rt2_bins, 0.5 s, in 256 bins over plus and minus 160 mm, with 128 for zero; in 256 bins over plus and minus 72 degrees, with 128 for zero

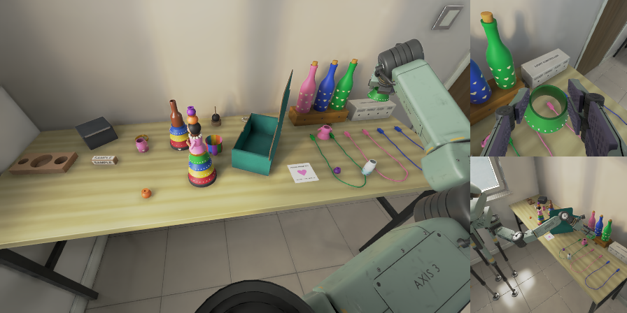R 986 -314 256, 77 -32 -55, -31 -94 12, 50. Base. Camera 236 20 547, 70 17 -69, 24 -97 0

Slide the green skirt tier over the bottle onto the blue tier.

0 116 208 179 128 129 126 167 128 128 128
